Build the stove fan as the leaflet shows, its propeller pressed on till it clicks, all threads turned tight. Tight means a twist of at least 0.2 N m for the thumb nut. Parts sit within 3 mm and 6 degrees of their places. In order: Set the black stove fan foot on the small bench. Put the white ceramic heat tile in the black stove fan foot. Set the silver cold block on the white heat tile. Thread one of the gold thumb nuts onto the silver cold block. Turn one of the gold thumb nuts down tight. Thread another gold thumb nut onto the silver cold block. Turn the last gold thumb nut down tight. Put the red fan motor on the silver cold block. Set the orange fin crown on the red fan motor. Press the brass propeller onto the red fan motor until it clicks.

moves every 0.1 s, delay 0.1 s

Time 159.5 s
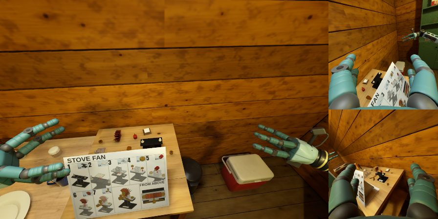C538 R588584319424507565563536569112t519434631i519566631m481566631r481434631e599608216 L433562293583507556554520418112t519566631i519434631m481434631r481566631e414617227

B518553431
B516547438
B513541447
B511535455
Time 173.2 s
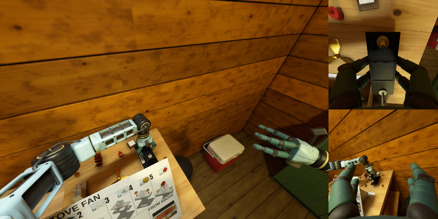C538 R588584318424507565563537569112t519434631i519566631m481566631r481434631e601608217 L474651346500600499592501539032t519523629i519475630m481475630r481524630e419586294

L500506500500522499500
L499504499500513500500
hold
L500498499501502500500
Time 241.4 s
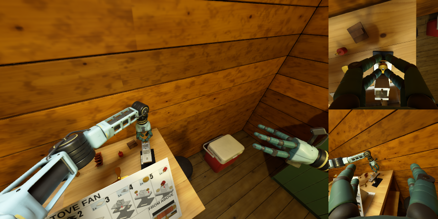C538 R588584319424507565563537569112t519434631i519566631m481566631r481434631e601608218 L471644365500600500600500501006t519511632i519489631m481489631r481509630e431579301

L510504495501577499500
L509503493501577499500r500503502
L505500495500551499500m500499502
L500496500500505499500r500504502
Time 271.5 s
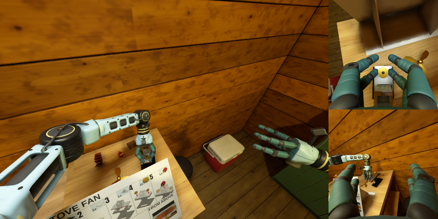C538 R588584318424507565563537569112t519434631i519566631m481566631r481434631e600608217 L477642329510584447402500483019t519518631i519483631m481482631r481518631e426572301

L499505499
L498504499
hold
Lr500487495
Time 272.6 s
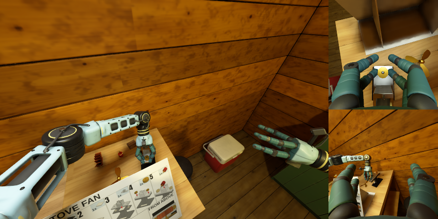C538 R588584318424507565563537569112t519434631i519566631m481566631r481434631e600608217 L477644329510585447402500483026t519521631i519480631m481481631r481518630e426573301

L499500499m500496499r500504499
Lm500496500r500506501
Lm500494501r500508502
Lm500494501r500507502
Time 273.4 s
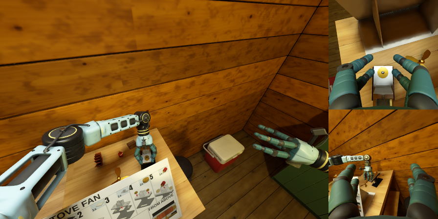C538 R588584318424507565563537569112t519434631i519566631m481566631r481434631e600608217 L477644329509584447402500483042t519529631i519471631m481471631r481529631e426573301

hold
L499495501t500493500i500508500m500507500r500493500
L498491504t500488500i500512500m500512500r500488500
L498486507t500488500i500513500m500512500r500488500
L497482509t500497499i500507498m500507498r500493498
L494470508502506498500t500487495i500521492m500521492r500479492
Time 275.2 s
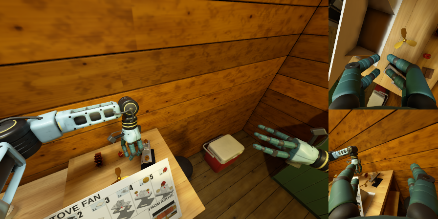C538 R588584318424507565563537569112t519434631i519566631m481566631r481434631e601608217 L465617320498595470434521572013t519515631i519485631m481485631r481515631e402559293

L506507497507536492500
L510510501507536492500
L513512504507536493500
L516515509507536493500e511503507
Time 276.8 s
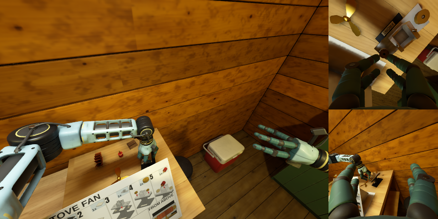C538 R588584318424507565563537569112t519434631i519566631m481566631r481434631e601608217 L480639330499600499557501582014t519515631i519485631m481485631r481515631e413567298

hold
Lt500497499i500504499m500505499r500495499
Lt500487495i500519492m500519492r500481492
Lt500495499i500507498m500507498r500493498
Lt500487494i500520490m500520490r500480490
Lt500503501i500497502m500498501r500502501
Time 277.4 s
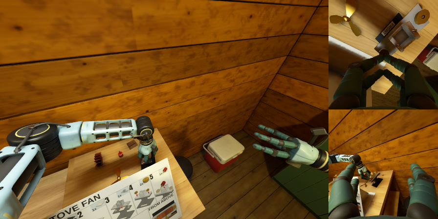C538 R588584318424507565563537569112t519434631i519566631m481566631r481434631e601608217 L480639330499600499557501582000t519508629i519495628m481494629r481506629e412567298

Lt500502501i500498502m500500501r500500501
Lt500504502i500496503m500497502r500503502
Lt500497499i500504498m500506498r500494498
Lt500489495i500516491m500517491r500483491
Lt500501501i500496501m500497501r500503501
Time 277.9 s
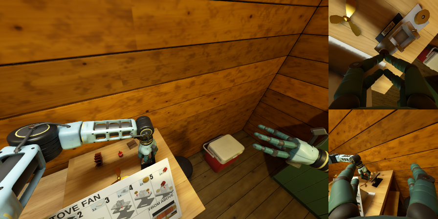C538 R588584318424507565563537569112t519434631i519566631m481566631r481434631e601608217 L480639330499600499557501582000t519508629i519495628m481494629r481506629e412567298

Li500494503m500495502
Lr500505502
Lt500508501i500490501m500490501r500509501
Lt500510500i500489500m500489500r500511500
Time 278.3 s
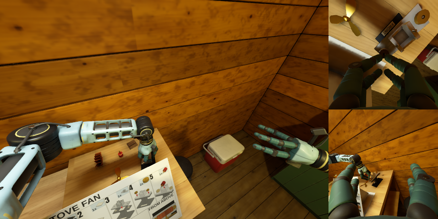C538 R588584318424507565563537569112t519434631i519566631m481566631r481434631e601608217 L480639330499600499557501582007t519512631i519489631m481489631r481511631e412567298

Li500491500m500491500r500509500
hold
hold
hold
hold
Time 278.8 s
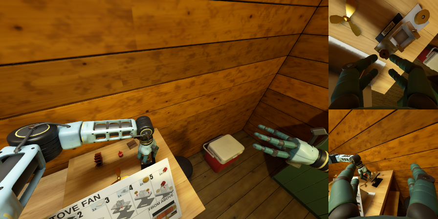C538 R588584318424507565563537569112t519434631i519566631m481566631r481434631e601608217 L480639330499600499557501582024t519520631i519480631m481480631r481520631e412567298

hold
Lt500496500i500505500m500505500r500495500
hold
Lt500496500i500504500
Lt500497499i500505498m500506498r500495498
Lt500489496i500517493m500517493r500483493
Lt500497499i500506498m500506498r500494498
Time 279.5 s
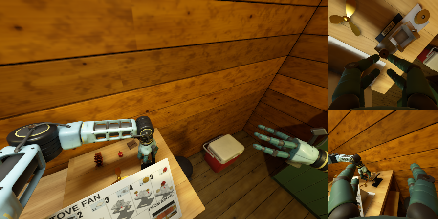C538 R588584318424507565563537569112t519434631i519566631m481566631r481434631e601608217 L480639330499600499557501582009t519513630i519489629m481489629r481512629e412567298

Lt500492497i500513495m500513495r500487495
Lt500505503i500491504m500491504r500508504
Lm500491503r500508503
Lr500508503
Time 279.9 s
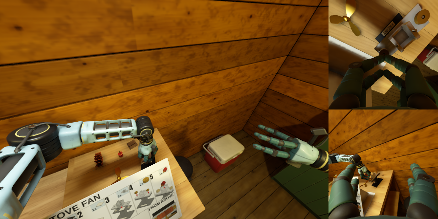C538 R588584318424507565563537569112t519434631i519566631m481566631r481434631e601608217 L480639330499600499557501582006t519513630i519490630m481489630r481511630e412567298

Lm500496501
hold
Lt500497500i500503500m500503500r500497500
Lt500492497i500512496m500511496r500489496
Lt500497500i500503500m500503500r500497500
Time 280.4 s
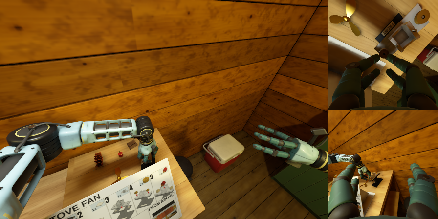C538 R588584318424507565563537569112t519434631i519566631m481566631r481434631e601608217 L480639330499600499557501582010t519513631i519487631m481487631r481513631e412567298

Lt500491496i500513494m500513494r500487494
Lt500502501i500498501m500497501r500503501
Li500496502m500497502r500503502
hold
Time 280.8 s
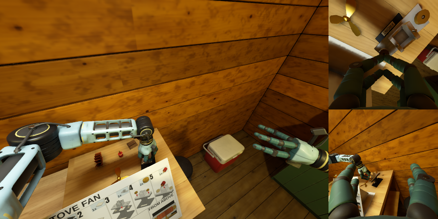C538 R588584318424507565563537569112t519434631i519566631m481566631r481434631e601608217 L480639330499600499557501582000t519509630i519493629m481492629r481508629e412567298

hold
L501503502500485500500
L503506505501470499500
L503509506501461499500
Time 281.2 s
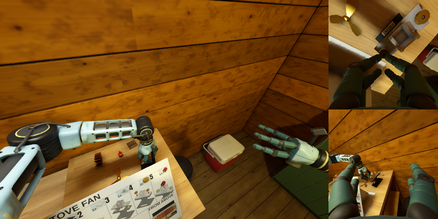C538 R588584318424507565563537569112t519434631i519566631m481566631r481434631e601608217 L480640330499600499551501586006t519511631i519489631m481489631r481511631e413567298

L502510506501462499500
L500510504500471500500
L500508501500485500500
L498505496500514500500
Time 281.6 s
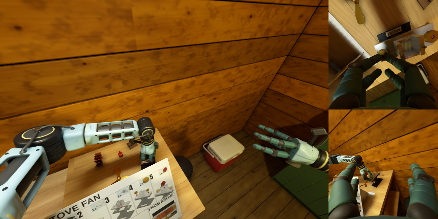C538 R588584318424507565563537569112t519434631i519566631m481566631r481434631e601608217 L481643332500600500513500599006t519511631i519489631m481489631r481511631e415570298

L497505492500544500500
L495504490500565500500
L492504490500574499500i500498501
L490504492500576499500i500497501e491492498
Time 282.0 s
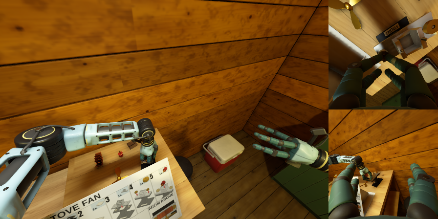C538 R588584319424507565563537569112t519434631i519566631m481566631r481434631e600608218 L480643330499600500555500583005t519512631i519491630m481489631r481511631e413569299

L487504494500577499500t499499500i500497502
L486503496500577499500
L486503499500577500500
L486503502499577500500t500499500i500497503
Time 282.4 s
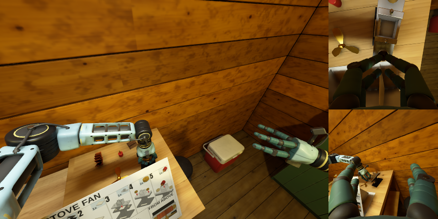C538 R588584319424507565563537569112t519434631i519566631m481566631r481434631e601608218 L477643329500600500599500512005t518512631i519490630m481489631r481511631e410566298

L487503504499577500500i500496503
L488503507499577500500
L491502507499569500500i500495503
L496499503500529500500i500494503e499495500
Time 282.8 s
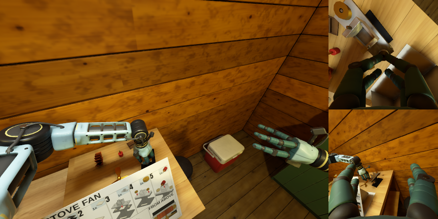C538 R588584319424507565563537569112t519434631i519566631m481566631r481434631e601608218 L473643330500600500566500425005t518512632i519491630m481489631r481511631e408564297

L501495498500482500500t501498499e501496501
L506495494500446500500i500493503e502499501
L509496493500430500500i500496501e504501502
L510498493500426500500t500501500i500501499
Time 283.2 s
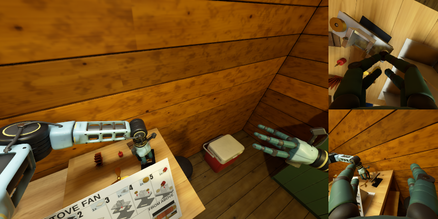C538 R588584318424507565563537569112t519434631i519566631m481566631r481434631e601608217 L474642329500600500583500445008t519510631i519486633m481489631r481511631e409564296

L511498496500425500500i500503498
L511499499500424500500i500503498
L511500502500424500500
L510500505500424499500
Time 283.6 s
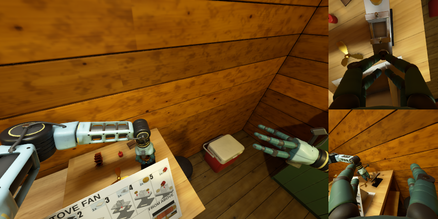C538 R588584318424507565563537569112t519434631i519566631m481566631r481434631e601608217 L478642328500600500596500528007t519511631i519488631m481489631r481511631e411566298

L508500507500424500500
L506504508500424500500
L504508508500432500500
L500508503501473500500
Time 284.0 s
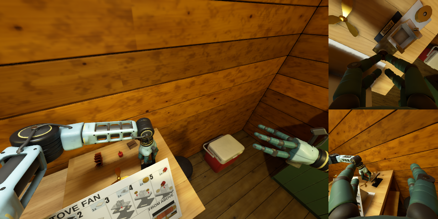C538 R588584318424507565563537569112t519434631i519566631m481566631r481434631e601608217 L481643331500600499531500595007t519511631i519489631m481489631r481511631e414569298

L498505496501520500500e499497500
L495504491500556500500
L492504490500571500500t500499500
L490504492500576499500i500499502
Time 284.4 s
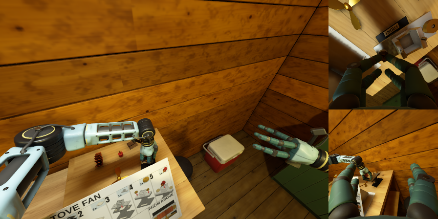C538 R588584319424507565563537569112t519434631i519566631m481566631r481434631e600608218 L480644331499600500555500583007t519512631i519489630m481489631r481511631e413568299

L487503494500577499500
L486503496499578499500t499499500
L486504499499577500500
L487504502499577500500t499498500
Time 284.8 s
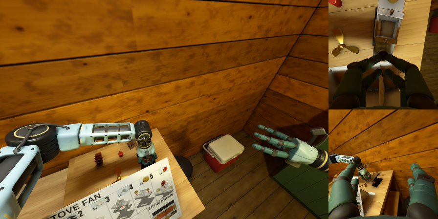C538 R588584319424507565563537569112t519434631i519566631m481566631r481434631e601608218 L477643329500600500599500512006t519512631i519490630m481489631r481511631e410566298

L487504504500577500500i500498502
L488503506499577499500e496494499
L490503507499573500500t501498499e498494500
L493503506499553500500t501497499i500497502e500495501
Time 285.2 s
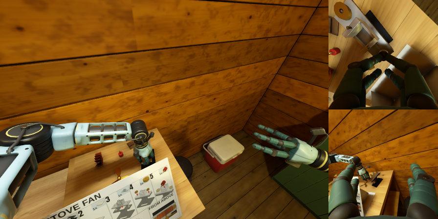C538 R588584319424507565563537569112t519434631i519566631m481566631r481434631e601608218 L473643330500600500573500432006t518512632i519490631m481489631r481511631e408564297

L496503503500530500500
hold
hold
Lt500496498i500496502
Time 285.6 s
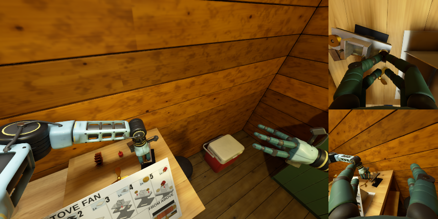C538 R588584319424507565563537569112t519434631i519566631m481566631r481434631e601608218 L472643331500600501545500411006t519512632i519490631m481489631r481511631e408563297

hold
L500501498499488500500i500495503
L503496495499465500500t500495498
L505494493499443500500
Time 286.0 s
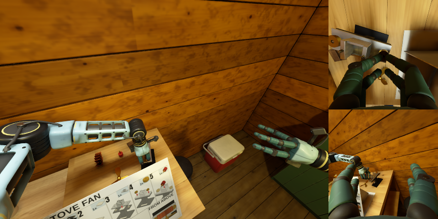C538 R588584319424507565563537569112t519434631i519566631m481566631r481434631e601608218 L473643330500600500556500417005t518510631i519489632m481489631r481511631e408563297

L508495492499430500500t500499500i500495502
L509497493500425500500t500502501i500501499
L511498494500424500500t500503501i500502498e507504503
L511499498500424500500i500503498e509503504
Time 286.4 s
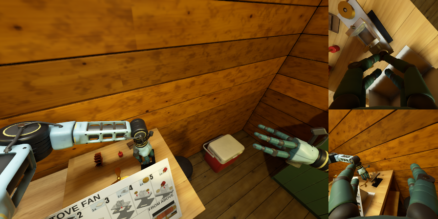C538 R588584318424507565563537569112t519434631i519566631m481566631r481434631e601608217 L475642328500600500597500474007t518509631i519487633m481489631r481511631e409564297

L511500501500424500500
L510500504500425500500
L509500506500425500500
L507502508500424500500
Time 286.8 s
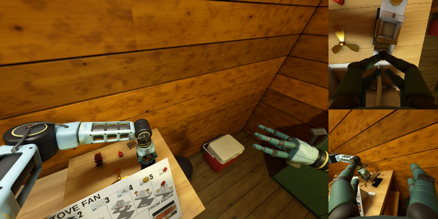C538 R588584318424507565563537569112t519434631i519566631m481566631r481434631e600608217 L479642329500600500582500557006t518511631i519489631m481489631r481511631e412566298

L505506508500424500500
L502508505500450500500
L499506499500497500500
L497504493500541500500
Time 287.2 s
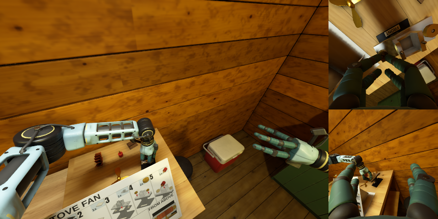C538 R588584318424507565563537569112t519434631i519566631m481566631r481434631e600608217 L481643332500600500522500598006t518511631i519489631m481489631r481511631e414569299

L494504490500566500500e494493499
L492504490500574499500
L489504492500576499500
L488503494499577499500
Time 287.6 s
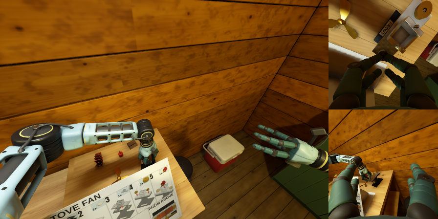C538 R588584319424507565563537569112t519434631i519566631m481566631r481434631e601608218 L479643329500600500585500553006t519511631i519489631m481489631r481511631e412566299

L487503497499577500500
L487503499499577500500t500501501
L487503502500577500500
L487503504499577500500e494493498
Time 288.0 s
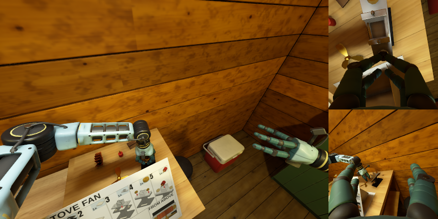C538 R588584319424507565563537569112t519434631i519566631m481566631r481434631e601608218 L476643329500600500598500479005t519511631i519489631m481489631r481511631e409565298

L488503506499577500500e498493500
L492500504i500499501
L497496499500505500500
L502494495500461500500
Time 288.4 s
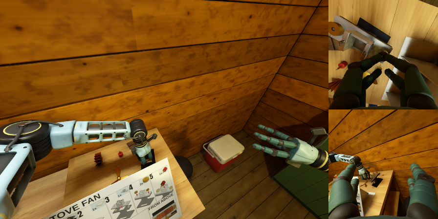C538 R588584319424507565563537569112t519434631i519566631m481566631r481434631e600608217 L473643330500600500560500420006t519511631i519489631m481489631r481511631e408563297

L507495493500436500500
L510497493500427500500
L511499495500425500500
L511499498500424500500e509504504
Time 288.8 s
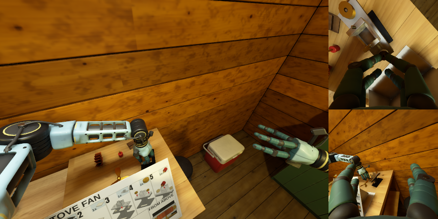C538 R588584318424507565563537569112t519434631i519566631m481566631r481434631e601608217 L475642328500600500597500474007t519512632i519489632m481489631r481511631e410564297

L510499501500424500500
L510500503500424500500
L509500505500425500500
L507502508500424500500
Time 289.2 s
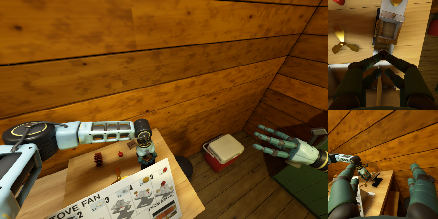C538 R588584318424507565563537569112t519434631i519566631m481566631r481434631e601608217 L479642329500600500582500557007t519512632i519489632m481489631r481511631e412566298

L505506509500424500500
L502508506500450500500
L500507499500497500500
L497504493501541499500e498496500
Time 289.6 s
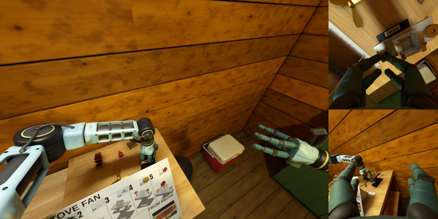C538 R588584318424507565563537569112t519434631i519566631m481566631r481434631e601608217 L481643332500600500524501597006t519512632i519489631m481489631r481511631e415568299

L494504490501566499500t500499499
L491504491500574499500i500499500
L489503493500577500500
L487503495500577500500i500499501
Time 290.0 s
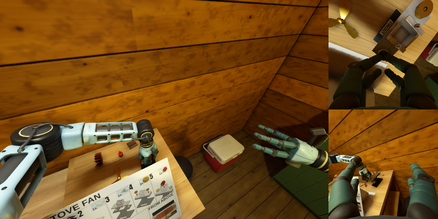C538 R588584319424507565563537569112t519434631i519566631m481566631r481434631e600608218 L479644329500600500579500562006t519511631i519489630m481489631r481511631e412566299

L486503498500577499500
L486503500499577499500
L487503503499577500500
L488503505500577500500t500499500i500498502e496494499
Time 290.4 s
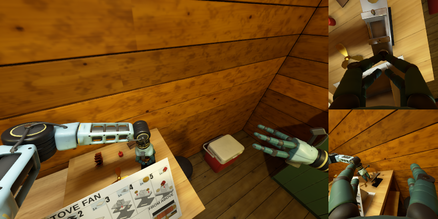C538 R588584319424507565563537569112t519434631i519566631m481566631r481434631e601608218 L475644329500600500595500469006t519512631i519490630m481489631r481511631e410565298

L489502507500577500500e499492501
L492502507500564500500
L495502505499541500500t500499500i500497502
hold
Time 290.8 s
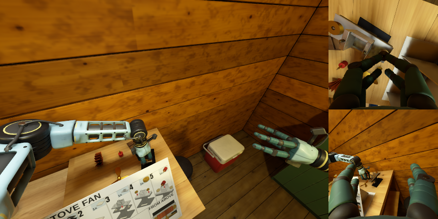C538 R588584319424507565563537569112t519434631i519566631m481566631r481434631e601608218 L473643331500600501553501415005t519512631i519491630m481489631r481511631e409562297

L499502500499507500500t500498500i500496502
hold
Li500495503
Lt500498499
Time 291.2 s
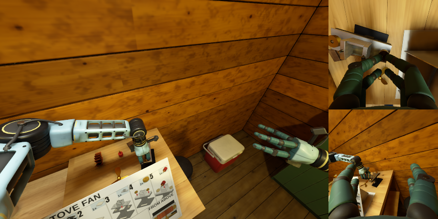C538 R588584319424507565563537569112t519434631i519566631m481566631r481434631e601608218 L472643331500600500545500410005t519512632i519490631m481489631r481511631e409562298

L500502499500497500500
L502498496500477500500i500494502
L504495493500453500500t500497499i500494502
L507495492500435500500
